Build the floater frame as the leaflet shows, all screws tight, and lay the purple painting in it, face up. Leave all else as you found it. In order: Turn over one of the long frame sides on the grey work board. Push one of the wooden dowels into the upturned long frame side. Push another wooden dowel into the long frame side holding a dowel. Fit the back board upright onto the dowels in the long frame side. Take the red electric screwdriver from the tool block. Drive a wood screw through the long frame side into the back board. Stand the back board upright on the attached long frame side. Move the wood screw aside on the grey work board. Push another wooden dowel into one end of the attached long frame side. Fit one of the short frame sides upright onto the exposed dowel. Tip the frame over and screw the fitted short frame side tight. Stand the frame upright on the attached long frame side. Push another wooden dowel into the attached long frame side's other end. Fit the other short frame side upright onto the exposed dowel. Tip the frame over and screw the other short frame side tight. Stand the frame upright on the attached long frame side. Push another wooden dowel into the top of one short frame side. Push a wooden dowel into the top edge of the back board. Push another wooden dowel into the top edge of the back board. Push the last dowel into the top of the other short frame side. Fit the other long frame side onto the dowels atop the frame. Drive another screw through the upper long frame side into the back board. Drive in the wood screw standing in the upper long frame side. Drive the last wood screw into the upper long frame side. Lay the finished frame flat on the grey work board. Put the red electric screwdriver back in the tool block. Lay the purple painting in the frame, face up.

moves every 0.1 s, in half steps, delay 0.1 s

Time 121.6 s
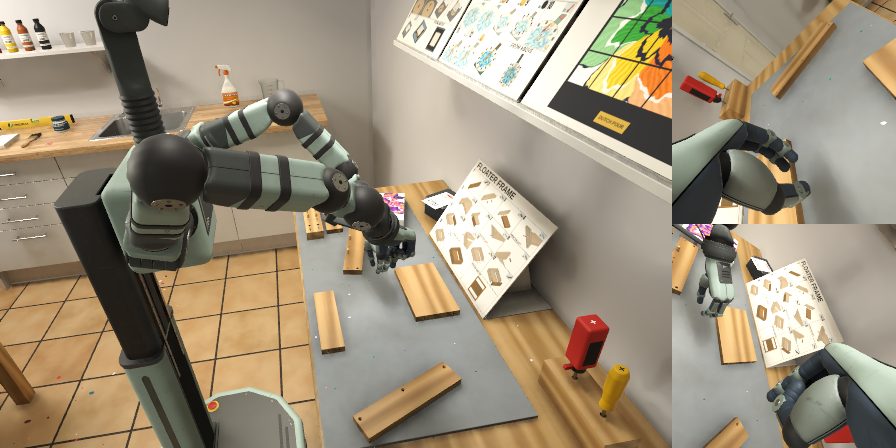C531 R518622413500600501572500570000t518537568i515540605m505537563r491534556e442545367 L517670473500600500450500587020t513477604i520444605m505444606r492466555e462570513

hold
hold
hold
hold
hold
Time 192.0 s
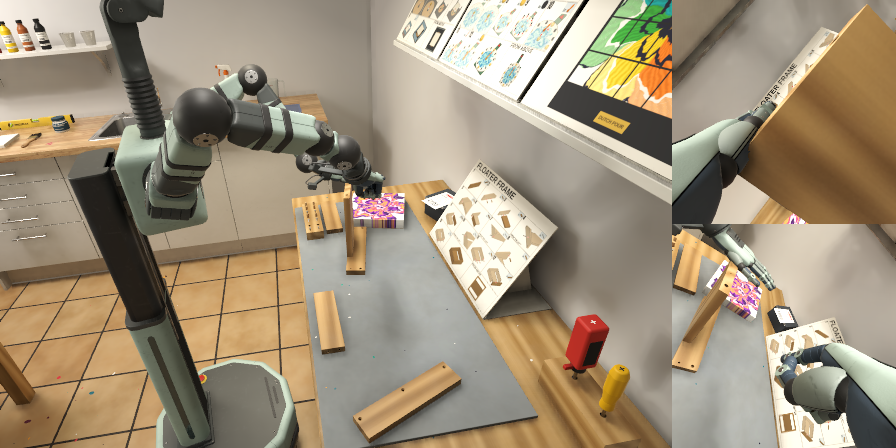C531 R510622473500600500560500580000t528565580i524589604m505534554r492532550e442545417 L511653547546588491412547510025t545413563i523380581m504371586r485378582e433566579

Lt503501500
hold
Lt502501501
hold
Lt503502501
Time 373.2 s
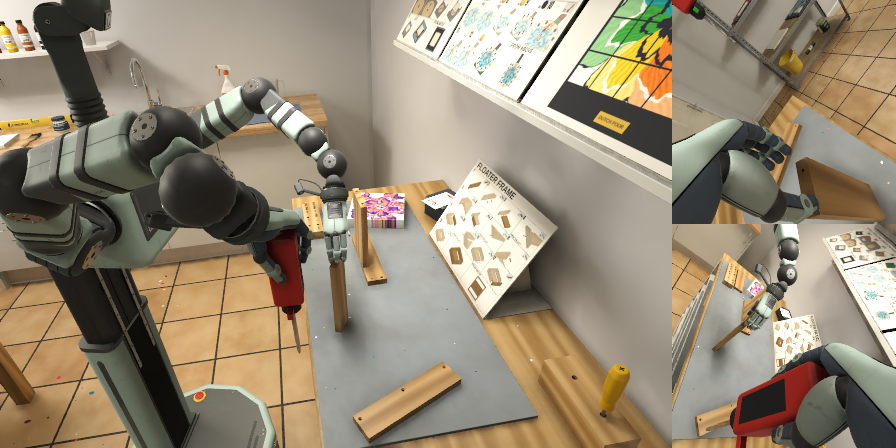C531 R473582366505600505545493589031t493517601i519556604m506564605r487561601e399547368 L489638450500600499493501600046t513490605i517432605m503431605r490431602e445564526

L496500502500464500500t500500499i500501500m500501500
L498502501500464500500t500498500i500501500
L498500501499464498500i500499500
L498500501499464498500
L498500501500462500500
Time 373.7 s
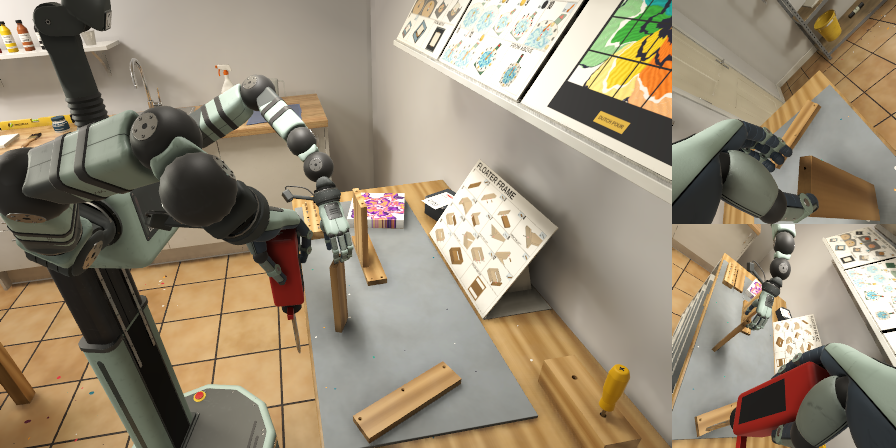C531 R473582366505600505545493589031t493517601i519556604m506564605r487561601e399547368 L489638450500600499461501592044t513489605i517433605m503432605r490432602e444563528

L498500501502462499500
L499500503502464499500
L499500503500464500500
L497500504500464500500
L496500502500464500500
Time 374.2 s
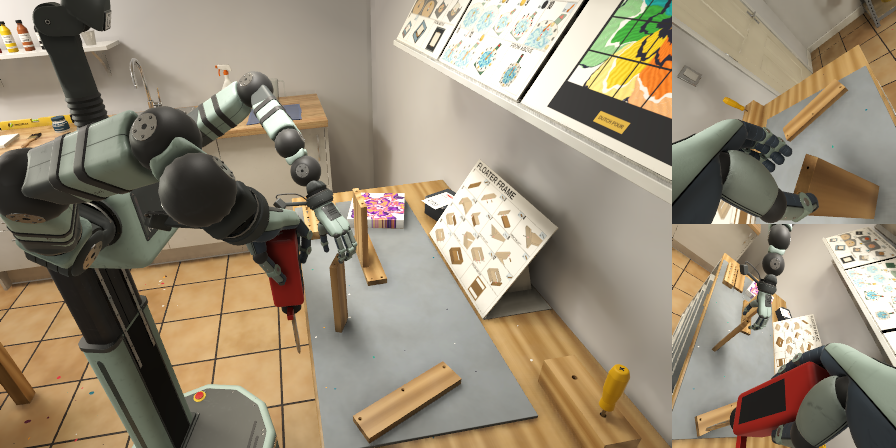C531 R472582366505600505545493589031t493517601i519556604m506564605r487561601e399547368 L489639450500600499432501574044t513489605i517433605m503432605r490432602e443561526

L498500501500464500500
L501500502502464499500e503500471
L499500503502464499500
L498500501500462500500
L498500501500466500500
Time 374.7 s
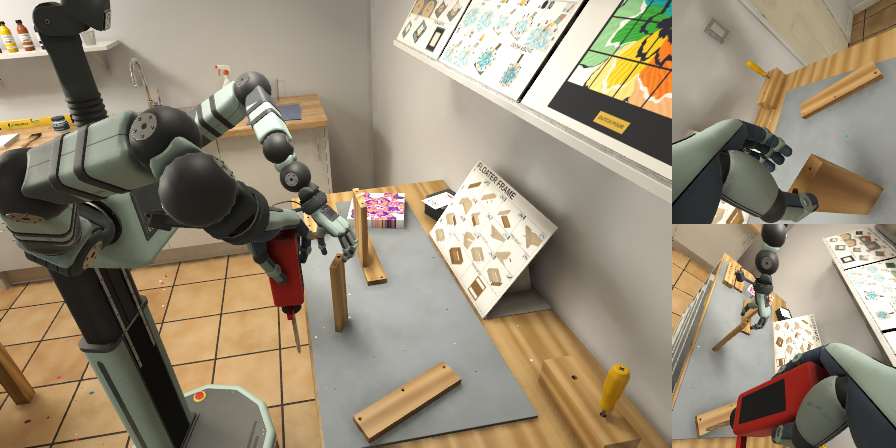C531 R473582366505600505545494589031t493517601i519556604m506564605r487561601e399547368 L490639450500600500412501548044t513489605i517433605m503432605r490432602e442559520

L499500503500474500500
L497500504500484500500
L497498504500492500500
Rt522548477m498478491r502493499
hold
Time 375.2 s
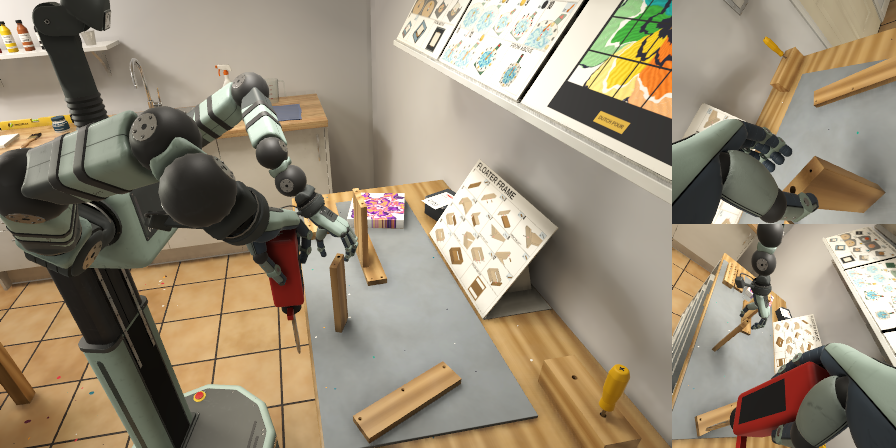C531 R473582366505600505545493589031t493517601i519556604m506564605r487561601e399547368 L490639449500600500405500532044t513489605i517433605m503432605r490432602e442559514

hold
L496510502
L497524504
L499536503
L501540502
L499542503500502500500
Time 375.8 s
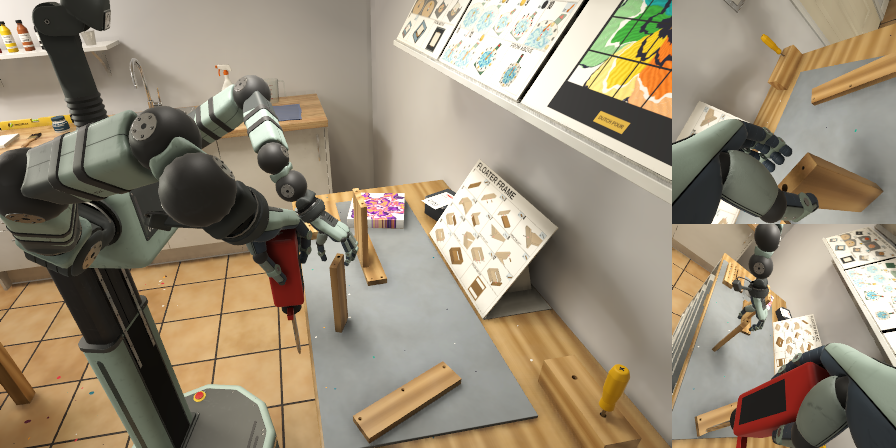C531 R472582366505600505545493589031t492517600i519556604m505565605r486561601e399547368 L490644449500600500405500532044t513489605i517433605m503432605r490432602e443561513

L499542503t500499500i500502500m500502500r500502500
L499536503t500495500i500505500m500505500r500505500
L498526501m500505500
L496512502t500495500i500505500m500505500r500505500
Lt500495500i500506500m500505500r500505500
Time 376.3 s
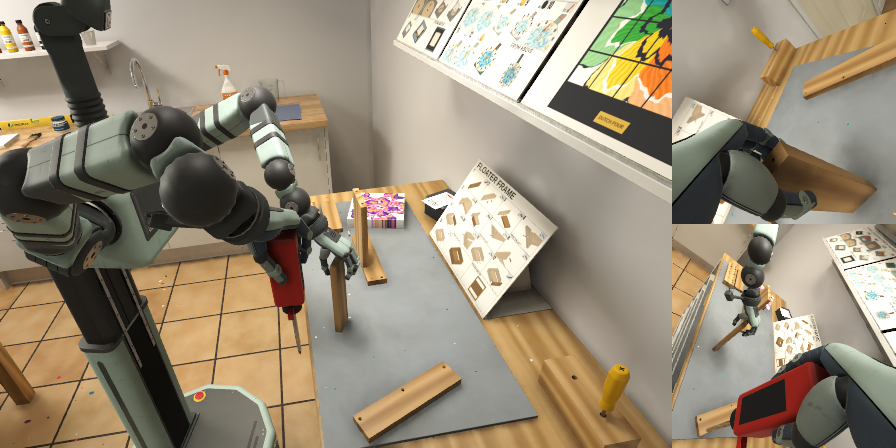C531 R473582366505600505545494589031t492517600i519556604m505565605r486561601e399547368 L491654449500600500405500533037t513486605i517437605m503436605r490436602e446566511

Lt500496500m500505500r500505500
L497498504t500495500i500506500m500505500r500505500
Lt500495500i500506500m500505500r500505500
Lt500495500i500506500m500505500r500505500
Lt500495500i500506500m500505500r500505500
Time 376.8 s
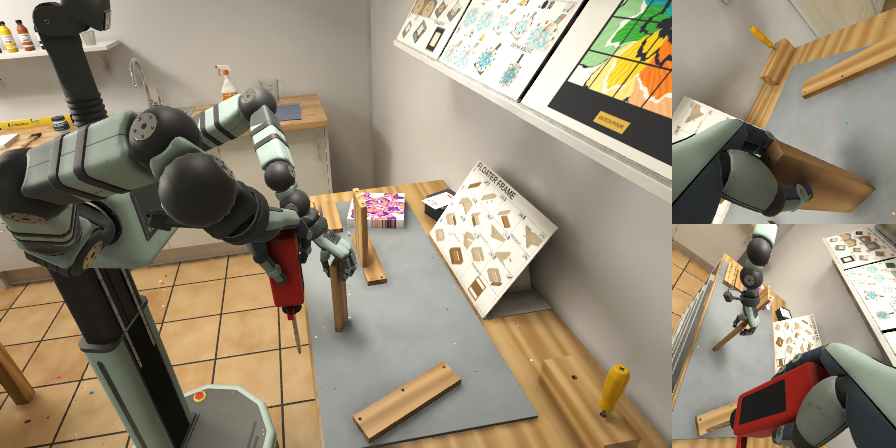C531 R472582366505600505545493589031t492517600i519556604m505565605r486561601e399547368 L490654449500600500405500533023t513480605i517445606m504443605r490443602e446567511

Lt500495500i500506500m500505500r500505500
Lt500499500i500503500m500505500r500505500
Li500501499m500505500r500506500
Lt500495499i500504499m500501500r500506500
Lt500488497i500506498m500500499r500501499
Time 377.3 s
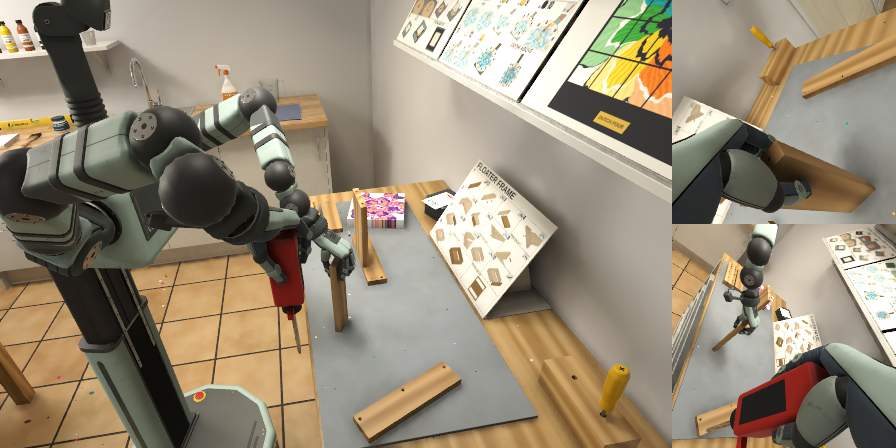C531 R472582366505600505545493589031t492517600i519556604m505565605r486561601e399547368 L490654449500600500405500533016t513478605i517450606m504450606r490450603e446567511

Lt501482495i500509497m500501498r500502499
Lt501480494i500510497m500503498r500503499
Lt501482495r500503499
hold
Lr500504498
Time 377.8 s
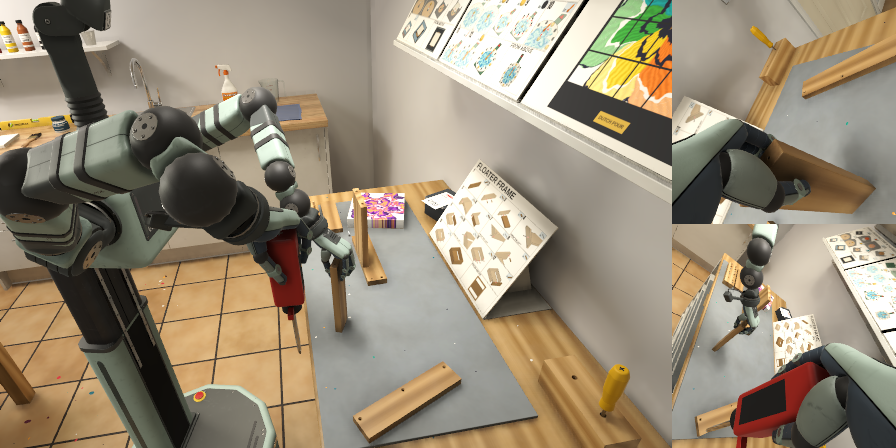C531 R473582366505600505545493589031t492517600i519556604m505565605r486561601e399547368 L490654449500600500405500533013t513476605i518450606m503450605r489451603e446567511

Lr500503499
hold
hold
L497488504
L497478504
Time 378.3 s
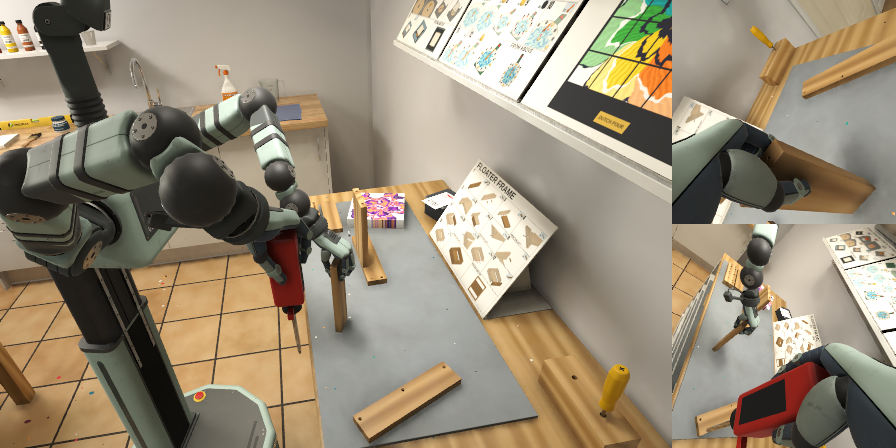C531 R473582366505600505545493589031t492517600i519556604m505565605r486561601e399547368 L490654449500600500405500533013t513476605i518450606m503450605r489451603e446567511

L496470502
L496472502
L496480502i499511496r501504498
hold
hold
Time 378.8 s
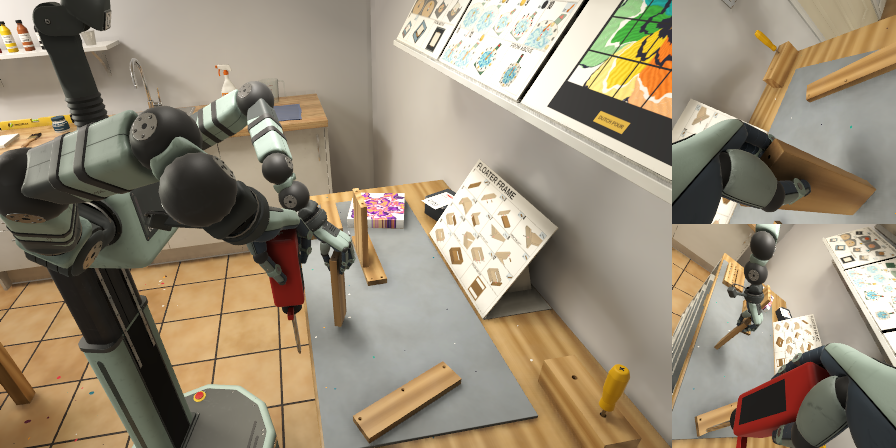C531 R472582366505600505545493589031t492517600i519556604m505565605r486561601e399547368 L490649449500600500405500533013t513476605i518450606m503450605r489451603e444563512

hold
hold
L497470504500504500500e498494508
L497442504500508500500
L497416504500510500500
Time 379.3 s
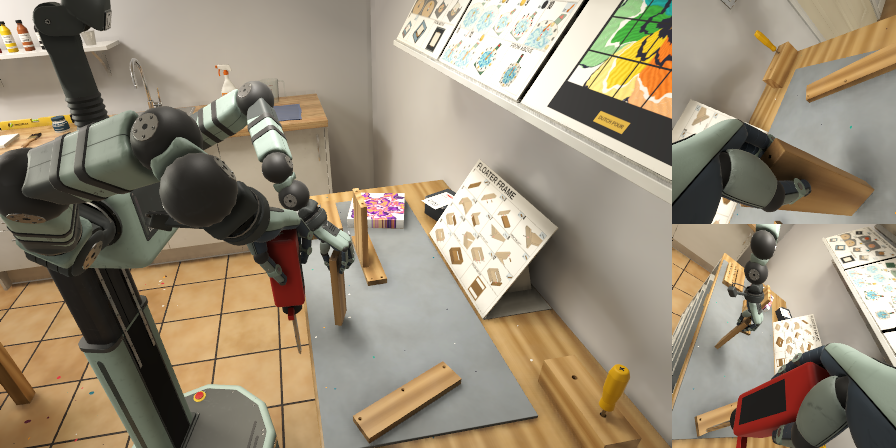C531 R473582366505600505545493589031t492517600i519556604m505565605r486561601e399547368 L490647449500600500406500534013t514476605i518450606m503450605r490452602e444563512

L497404504500512500500
L497398504500514500500t499483495r500502499
L496398502500514500500
L498398501500514500500
L499398503500514500500
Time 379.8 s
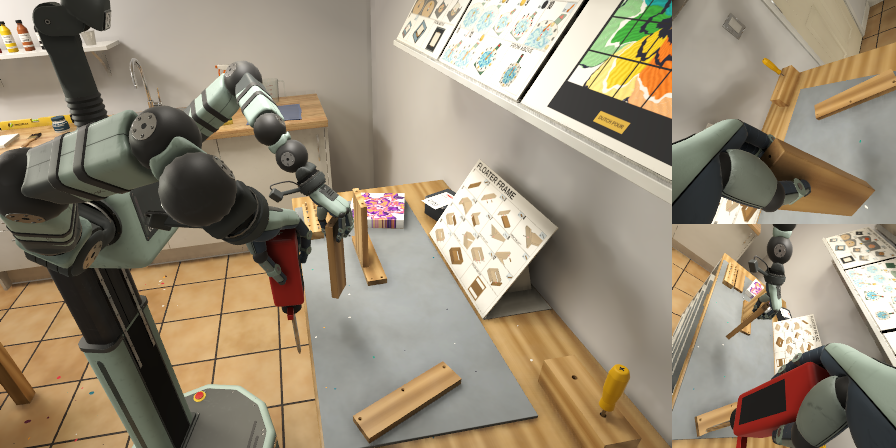C531 R472582366505600505545493589031t492517600i519556604m505565605r486561601e399547368 L490623449500600500410500544013t513476605i518450606m503450605r489451602e437551518

L497398504500514500500e476474506
L497398504500514500500
L497400506500514500500
L497400511500514500500
L501406527500516500500
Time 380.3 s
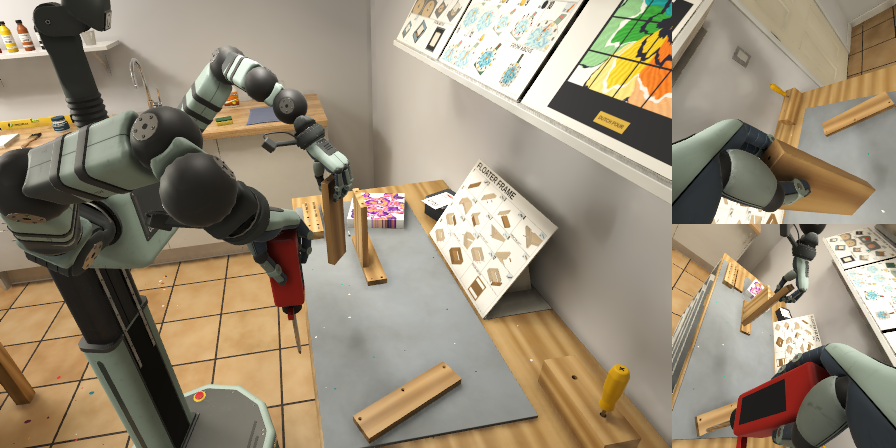C531 R473582366505600505545493589031t492517600i519556604m505565605r486561601e399547368 L491597449500600500416500555013t513476605i518450606m503450605r489451602e429543520

L504414546500518500500
L507434571499518498500
L509454588497516499500
L510476599498516501500m500502500r501503499
L511490601500514500500
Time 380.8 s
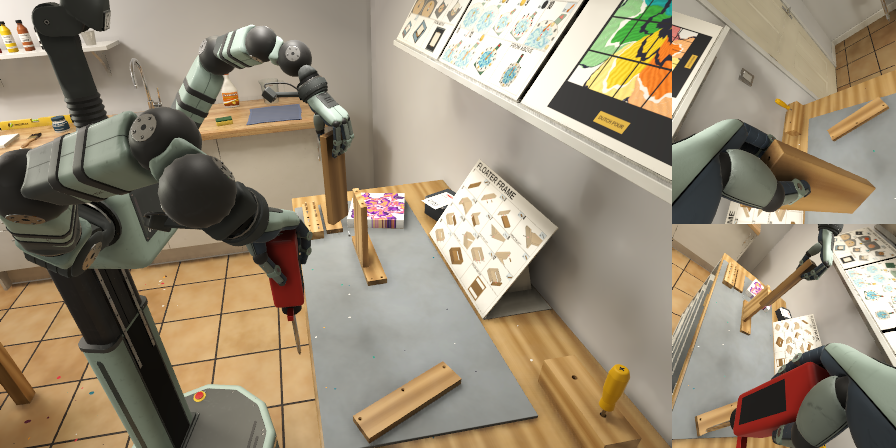C531 R472582366505600505545493589031t492517600i519556604m505565605r486561601e399547368 L493578462501600500426501567013t513476605i518450606m503450605r489451602e423538527

L511498601500514500500
L510498599500514500500
L510498599500514500500
Rm499479492r502492498 L510498599500512500500e500514534
L510496599500512500500e504514528
